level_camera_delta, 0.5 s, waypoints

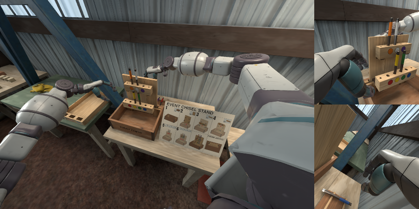R -68 488 813, -26 94 20, -90 -31 30, 19, tips 21 38 153, 30 77 154, 6 77 155. L -337 476 601, 63 77 5, -37 36 -86, 69, tips 21 -13 153, 30 -102 154, 6 -103 154. Base. Head -32 44. Camera 735, 0 69 72, 100 0 0

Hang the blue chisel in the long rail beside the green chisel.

R482685519488499497499t500500500i500500500m500500500 L500500500500500500501t500500500i500500500m500499500 B500500500
